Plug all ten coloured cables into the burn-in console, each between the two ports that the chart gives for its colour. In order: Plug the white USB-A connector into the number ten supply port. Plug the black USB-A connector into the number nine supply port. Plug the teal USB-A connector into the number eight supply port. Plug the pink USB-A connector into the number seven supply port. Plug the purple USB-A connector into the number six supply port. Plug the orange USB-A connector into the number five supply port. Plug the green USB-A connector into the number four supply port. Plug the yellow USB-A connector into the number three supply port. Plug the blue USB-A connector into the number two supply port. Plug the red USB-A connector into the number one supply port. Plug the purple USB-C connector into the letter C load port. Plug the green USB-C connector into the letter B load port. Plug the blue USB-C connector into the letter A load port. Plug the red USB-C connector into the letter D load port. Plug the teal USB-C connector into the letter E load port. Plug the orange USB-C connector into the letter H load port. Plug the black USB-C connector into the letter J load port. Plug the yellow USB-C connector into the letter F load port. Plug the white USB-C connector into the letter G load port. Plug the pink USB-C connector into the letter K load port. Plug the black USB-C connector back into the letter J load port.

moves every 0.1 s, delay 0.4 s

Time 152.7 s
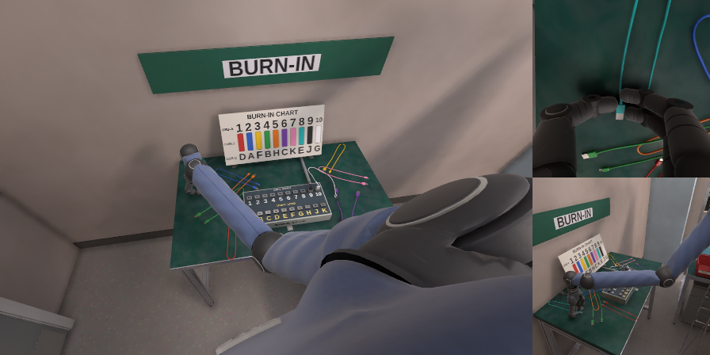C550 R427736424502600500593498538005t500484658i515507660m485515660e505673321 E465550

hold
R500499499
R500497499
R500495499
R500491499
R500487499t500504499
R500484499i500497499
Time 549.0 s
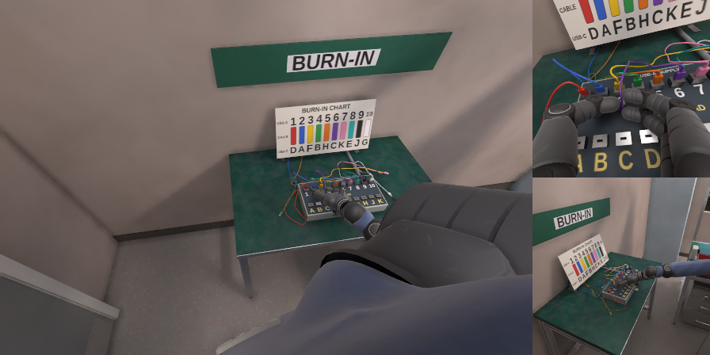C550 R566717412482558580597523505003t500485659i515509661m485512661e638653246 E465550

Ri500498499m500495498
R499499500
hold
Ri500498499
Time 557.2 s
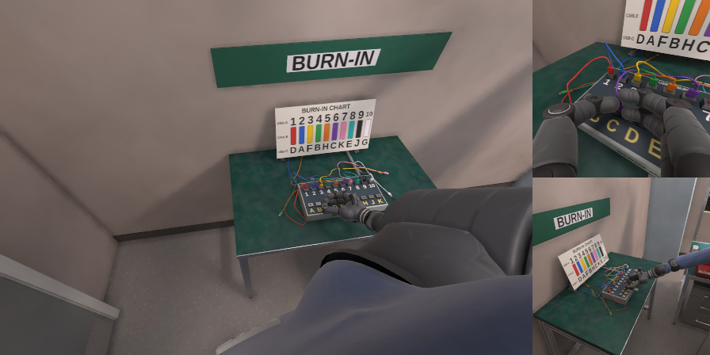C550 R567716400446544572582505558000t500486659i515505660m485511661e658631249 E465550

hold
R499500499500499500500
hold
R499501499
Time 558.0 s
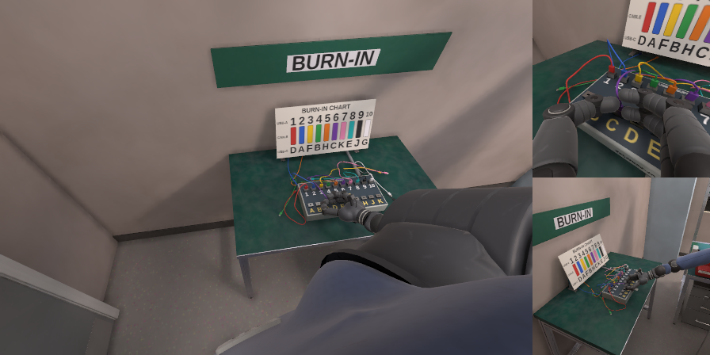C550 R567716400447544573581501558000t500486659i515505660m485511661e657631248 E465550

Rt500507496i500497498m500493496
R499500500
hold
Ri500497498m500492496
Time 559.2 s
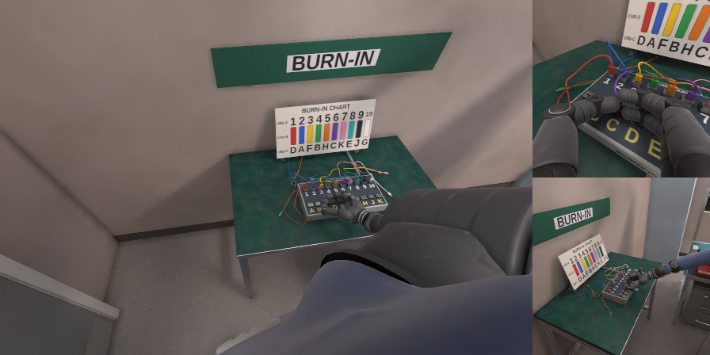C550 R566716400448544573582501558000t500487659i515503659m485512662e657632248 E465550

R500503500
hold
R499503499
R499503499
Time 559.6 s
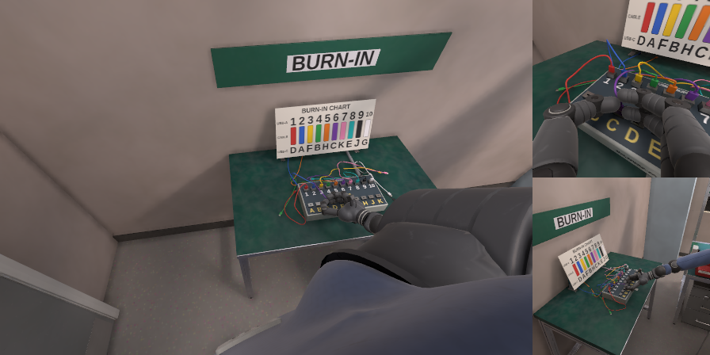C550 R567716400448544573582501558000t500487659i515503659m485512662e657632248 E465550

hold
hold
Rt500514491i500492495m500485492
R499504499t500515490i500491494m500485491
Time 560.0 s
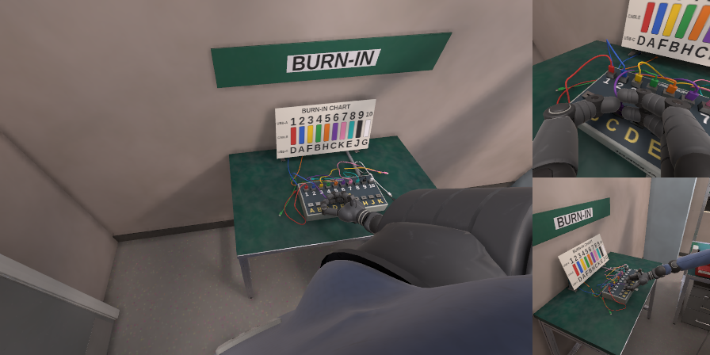C550 R567716400448544573582501558000t500487659i515503659m485512662e657632248 E465550

hold
R499505499
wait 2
R499506499
hold
R499507499
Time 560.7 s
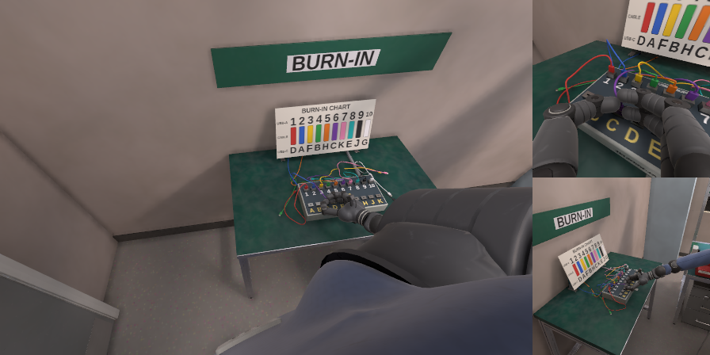C550 R567716401448544573582501558000t500487659i515503659m485512662e657632248 E465550

hold
R500508499
hold
R499500500
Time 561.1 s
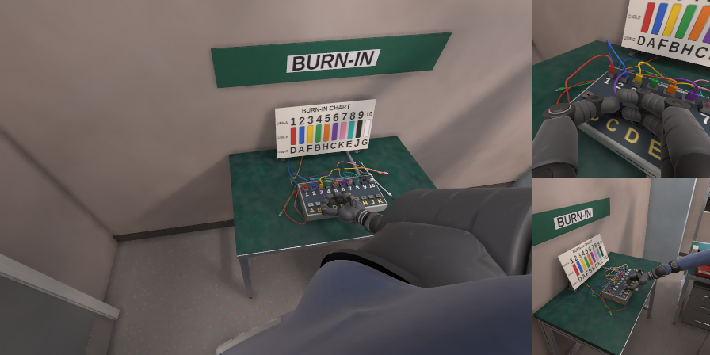C550 R567717401448543573582501558000t500487659i515503659m485512662e656633248 E465550

hold
R499500500
hold
hold
hold
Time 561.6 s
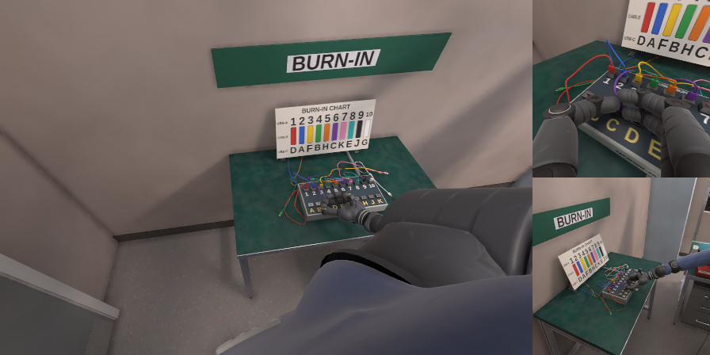C550 R567716401448544573582501558000t500487659i515503659m485512662e657632248 E465550

R499500498i500492495
R500500498t500510493i500497497m500489493
R500500498t500501497i500507500m500498496
Rt500495500i500513501m500504498
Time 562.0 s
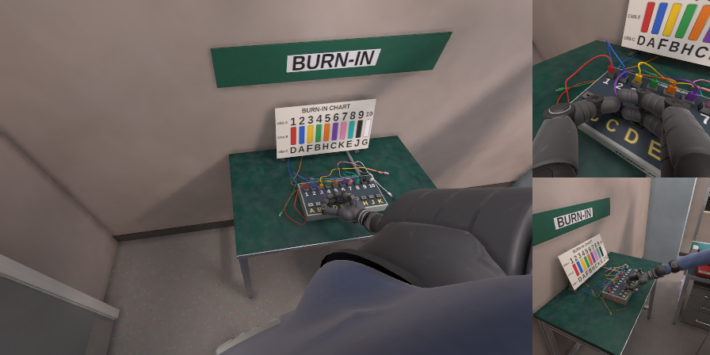C550 R566716400448544573582501558000t500487659i515503658m485512662e656632248 E465550

Rt500494500i500514502m500505498
Rt500494501i500511502m500506500
Rt500497500i500504501m500503500
hold
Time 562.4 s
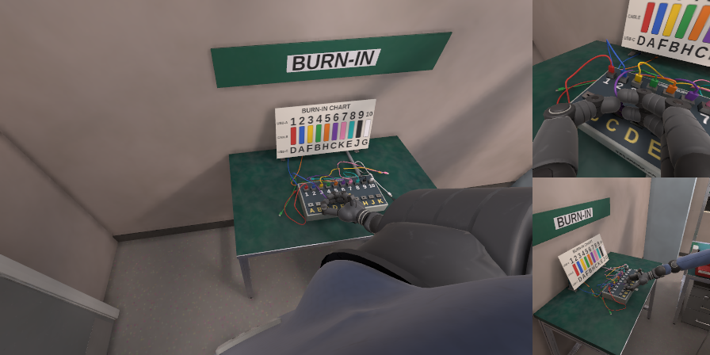C550 R567716400448544573582501558000t500487658i515506658m485513661e656632247 E465550

Rt500501500i500499500
hold
hold
hold
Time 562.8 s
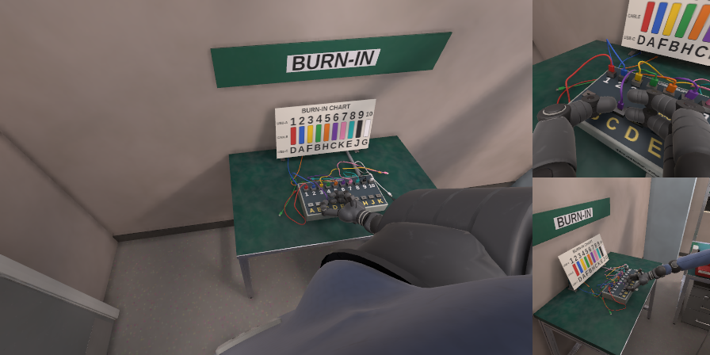C550 R567717400448544573582501558013t500482659i515517660m485517660e656632247 E465550

R499498499
R500495499
R501491499
R500487499505504499500
R498486498511509499500
R495490498512510499500
R492496499510508499500
R491500500506505500500
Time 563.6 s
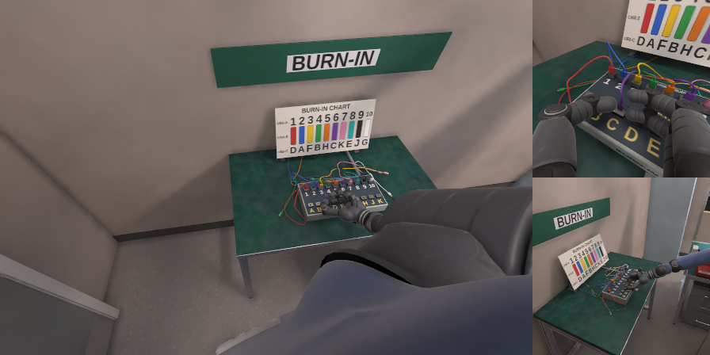C550 R567714400448543574582501557013t500482659i515517660m485517660e656632244 E465550

R493501501
R496501501
R498500500
hold
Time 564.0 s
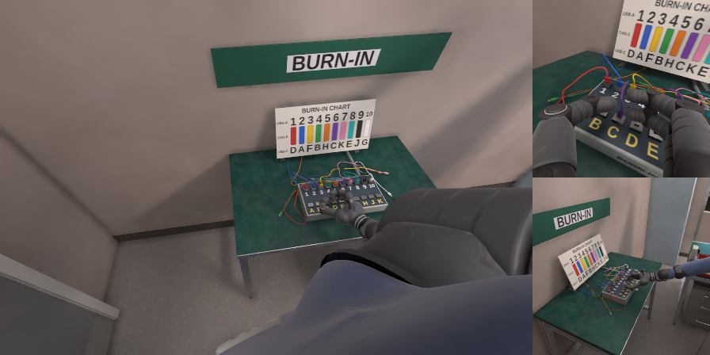C550 R565711400458532585588492546013t500482659i515517660m485517660e645642235 E465550

hold
hold
hold
R499500500
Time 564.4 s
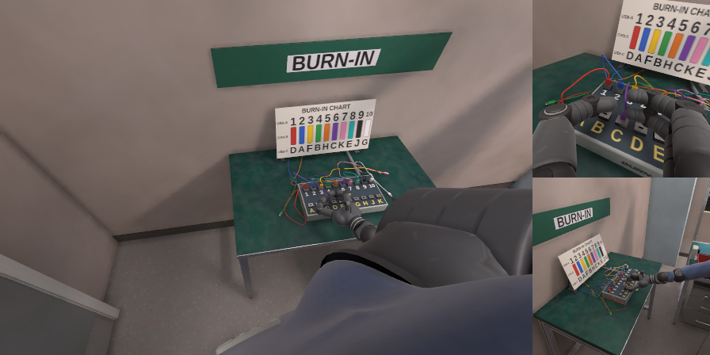C550 R564711400459531586589492545013t500482659i515517660m485517660e644643234 E465550

R498502501
R498502501
R498502500
hold
R499501500
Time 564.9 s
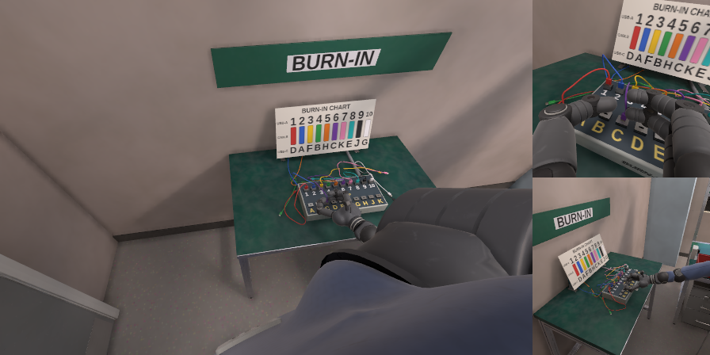C550 R564711400459531586589492545013t500482659i515517660m485517660e644643234 E465550

R499501499m500500501
R499502499
R498502499
R498503499m500499501e502499504
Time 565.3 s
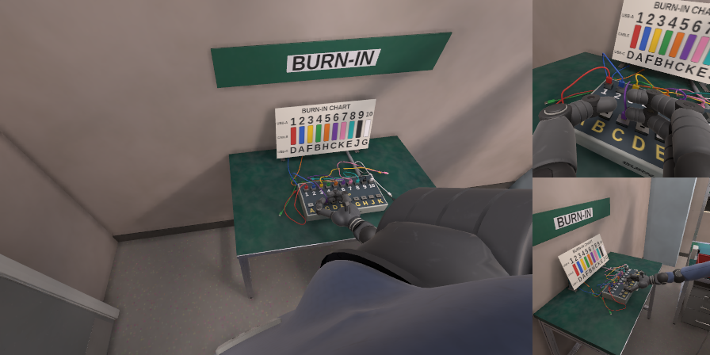C550 R564712400459531586589492545013t500482659i515517660m485517659e644644234 E465550

Re502499503
hold
R499500501
hold
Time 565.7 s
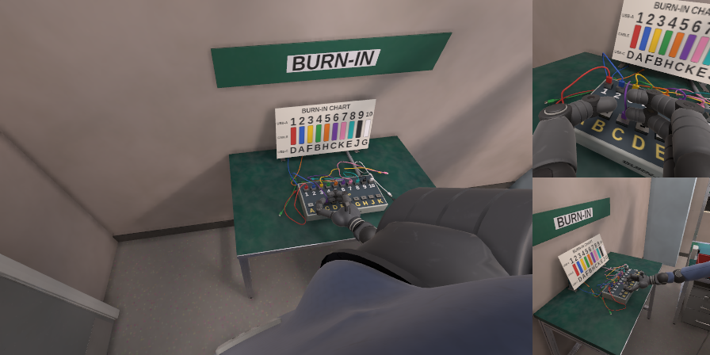C550 R564712400459531586589491545013t500482659i515517660m485518660e644644235 E465550

Rm500499501
hold
hold
hold
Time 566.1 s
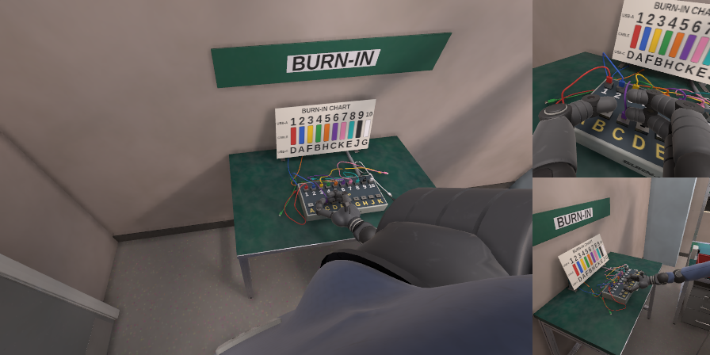C550 R564712400459531586589491545013t500482659i515517660m485517660e644643235 E465550

R499502500
R499504499
R498505498
hold
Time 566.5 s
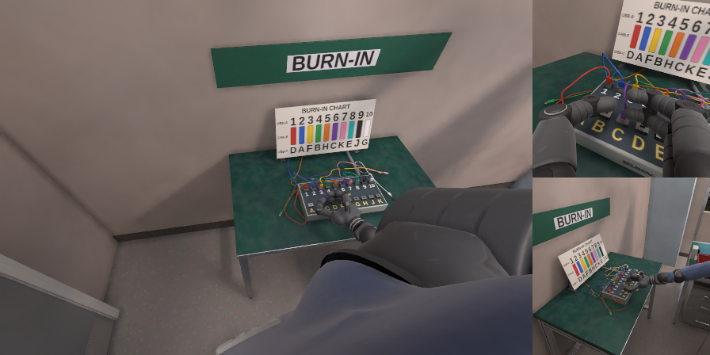C550 R564712400459531586589492545013t500482659i515517660m485517660e644643235 E465550

R499500501500500500500
R499500502
hold
hold
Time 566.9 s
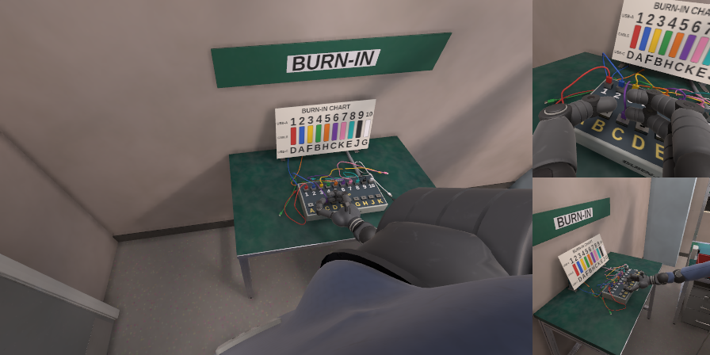C550 R564713400459531586589491545013t500482659i515517660m485517660e644644235 E465550

hold
hold
Rm500501500
hold
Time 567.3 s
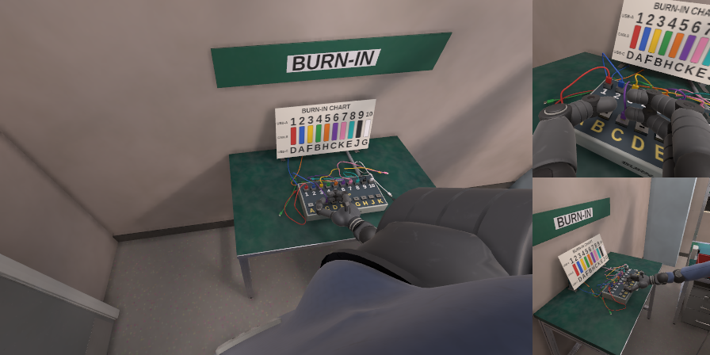C550 R564712400459531586589491545013t500482659i515517660m485517660e644644235 E465550

R498501500
R498502500500500501500
R498503499
R498503498
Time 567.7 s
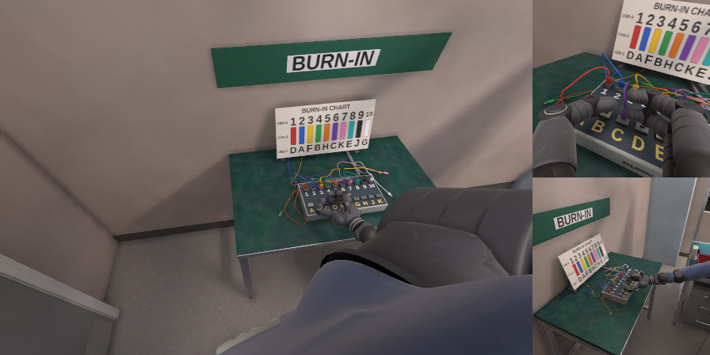C550 R564712400459531586589491545013t500482659i515517660m485517660e644644235 E465550

R498503498m500499500
R499503498
R499503498
hold
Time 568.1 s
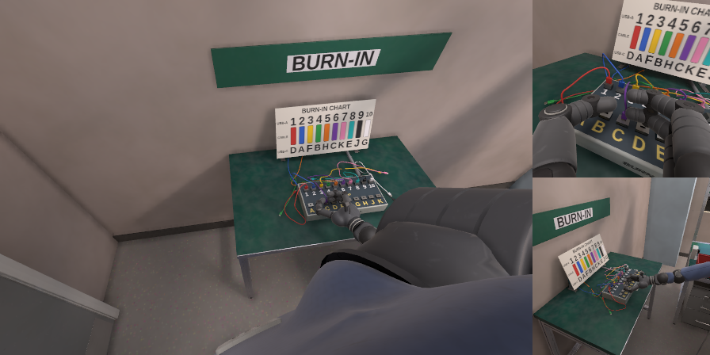C550 R564713400459530586589492545013t500482659i515517660m485518660e644644235 E465550

Rm500498500
hold
hold
hold
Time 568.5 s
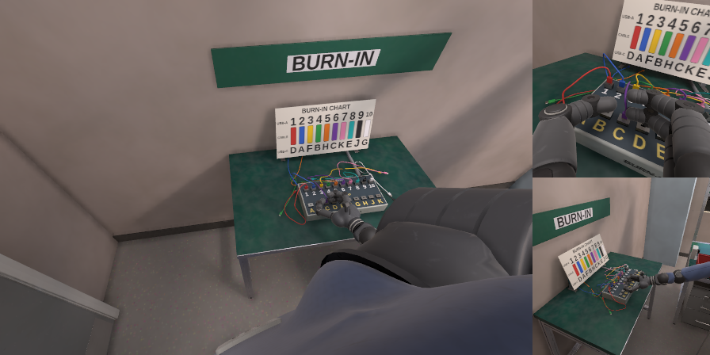C550 R564713399459530586589491545013t500482659i515517660m485518660e644644234 E465550

R499504499
R499505499m500497500
R498506499
R498506499
R499507499
Rm500497500
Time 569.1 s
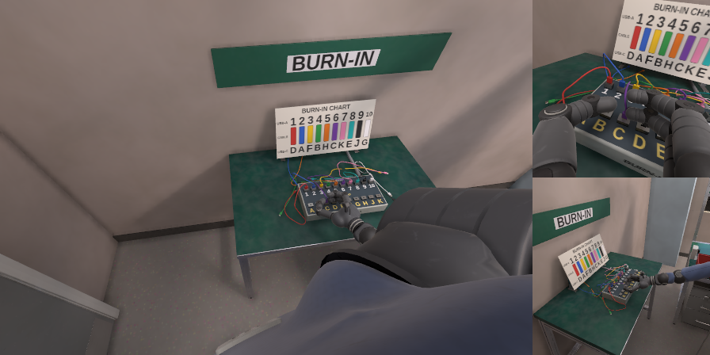C550 R564713399459530586589491545013t500482659i515517660m485518660e644644234 E465550

R498507499
R498508499
hold
Rm500497501
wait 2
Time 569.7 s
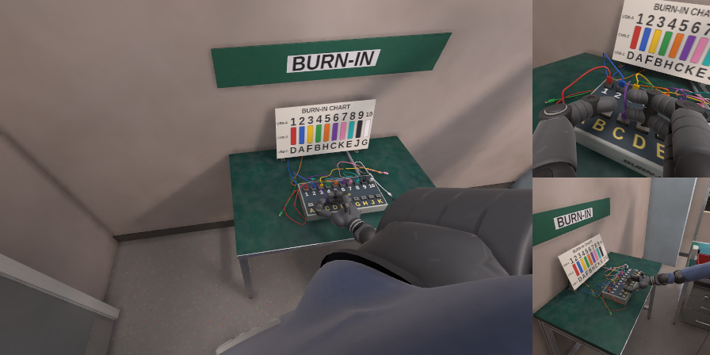C550 R564713400459530586589491545013t500482659i515517660m485517660e644644235 E465550

R499504499498500501500
R499501499
R500498499
R500496499
R500495499
hold
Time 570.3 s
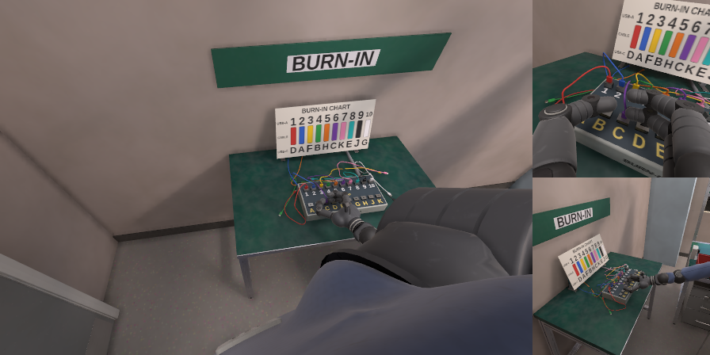C550 R564713400459531586589492545013t500482659i515517660m485517661e644644235 E465550

Rm500499499
Rm500500499
Rt500498500i500501500m500502499
R501496497m500502499
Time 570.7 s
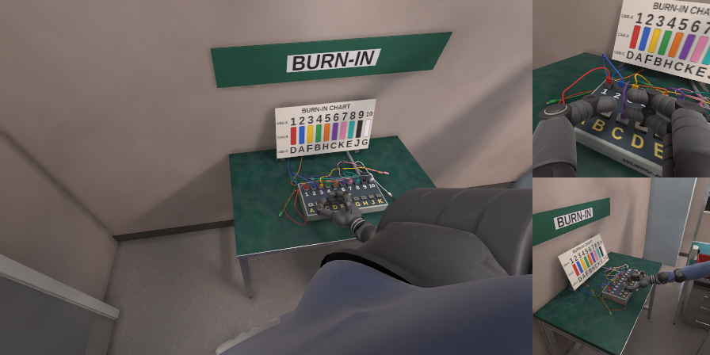C550 R564711399459531586589492545012t500482659i515517660m485515661e644643233 E465550

R503490492m500503500
R506480485498504500500i500501500m500502500
R507470480497507501500e504485475
R504460477496510504500e500485469
R497453479496512507500e493492467
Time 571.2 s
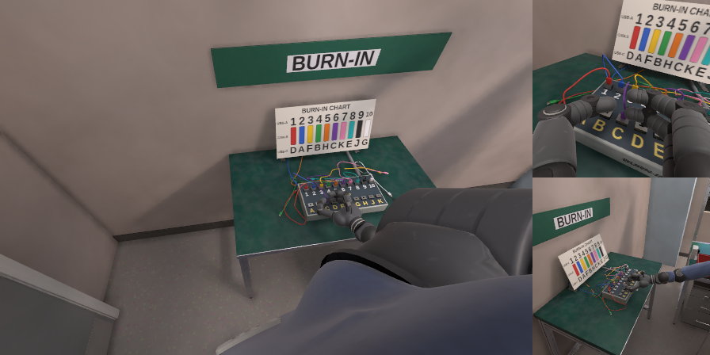C550 R565710398459531586589493545015t500480659i515518660m485517660e645641232 E465550

R482453488497512510500
R465458499499512512500
R451468508498512514500
R446478512495512514500e449551511
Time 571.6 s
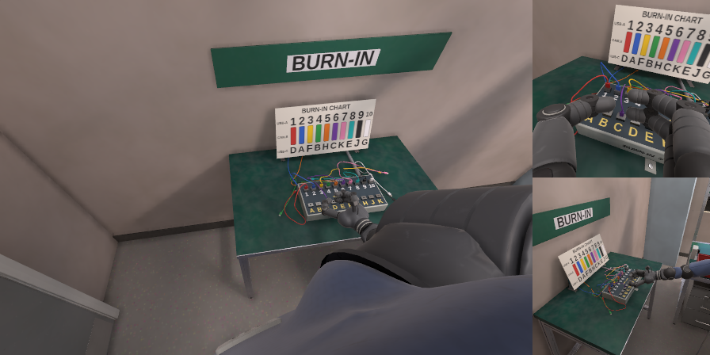C550 R567697390467534588594498535016t500480659i515519660m485518660e645636219 E465550

R449488512490512511500e459545526
R455496511485511508500e460542533
R460501510483510506500e452543535
R465508508479509504500e451542541
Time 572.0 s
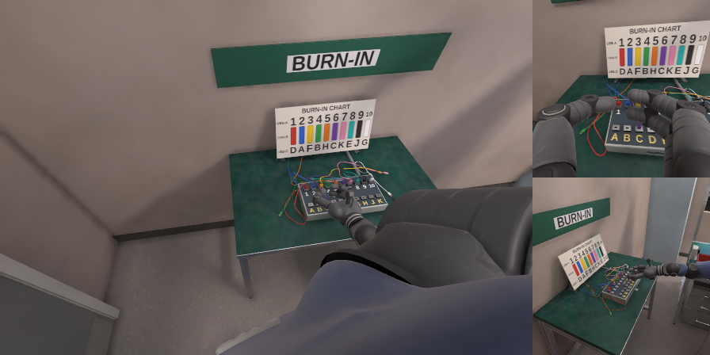C550 R552681390477533591597517518016t500480659i515519660m485519660e627652217 E465550

R469515507475508502500
R473519507473508501500
R479522506473507500500
R485524505473505499500e425530538
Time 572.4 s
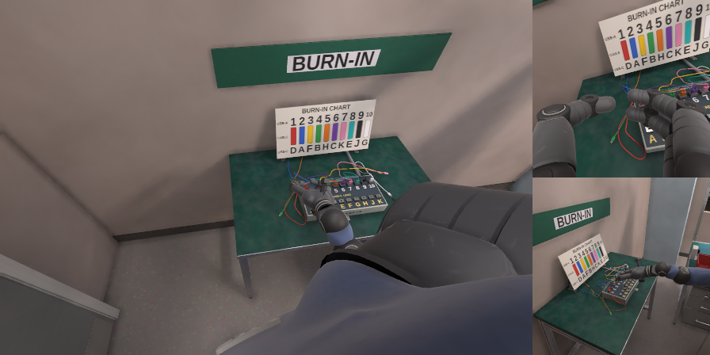C550 R535681394487550585595530497016t500480659i515519660m485519660e606671231 E465550

R488526504472504498500e416527535
R488533503469505498500e423521544
R491543505466505496500e441512557
R492551505468504497500e453507553
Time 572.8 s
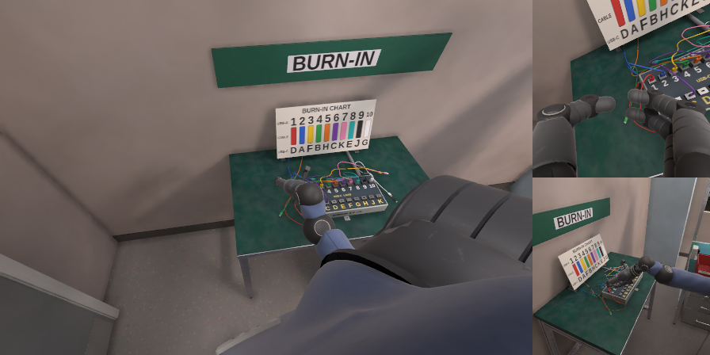C550 R526690396494578562593527475016t500480659i515519660m485519660e585684250 E465550

R495553504475502497500e470502537
R499549501484501498500
R499539499490501499500
R499529498495500499500
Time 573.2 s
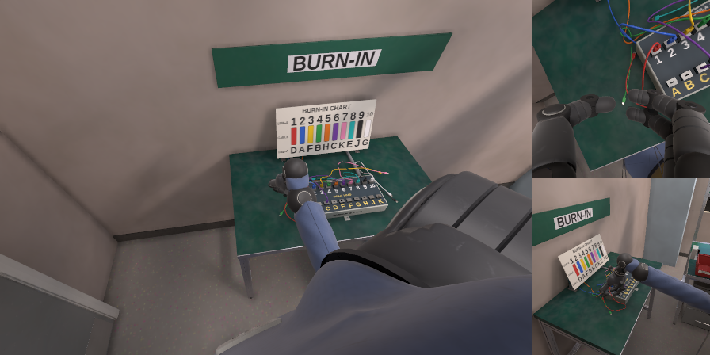C550 R521707397500597522591509461016t500480659i515519660m485519660e559690270 E465550

R500518499498500499500
R500509499
R500503499
R500500499
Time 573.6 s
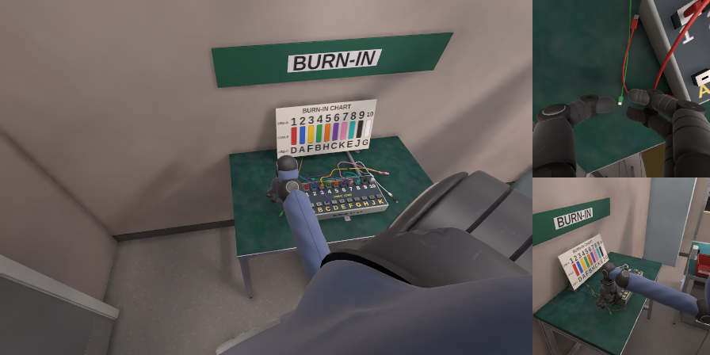C550 R520727397502600500591498458016t500480659i515519660m485519660e553690274 E465550

hold
hold
hold
hold
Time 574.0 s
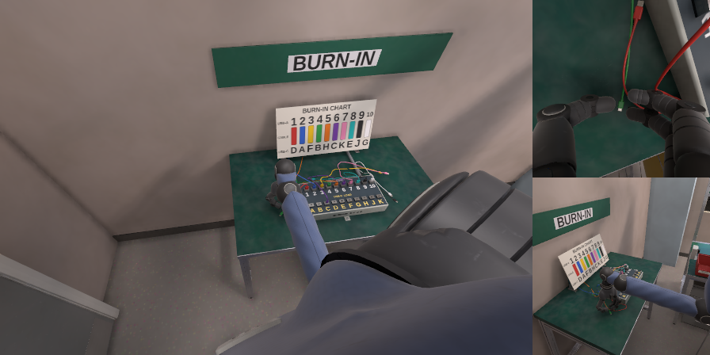C550 R520731397502600498591497458016t500480659i515519660m485519660e553690275 E465550

R500498499
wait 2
R500498498t500501500i500499500m500499500
R500500497502501500500
R499502496503503499500
R500504495504504499500
R501504495504504498500
R500504496503503499500
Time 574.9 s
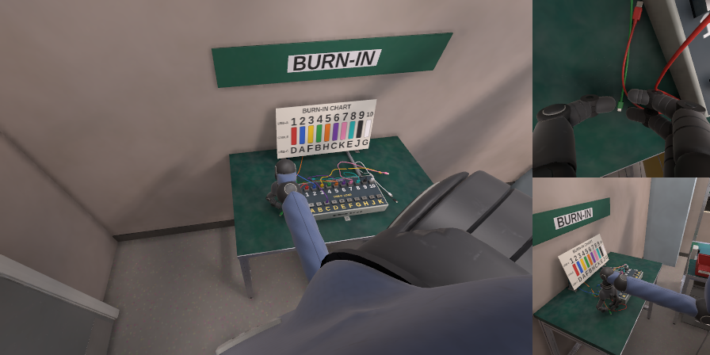C550 R520731397502600500590498457015t500480659i515518660m485518660e553690274 E465550

R499503498
R499503499501500500500
R500502499
R500502498
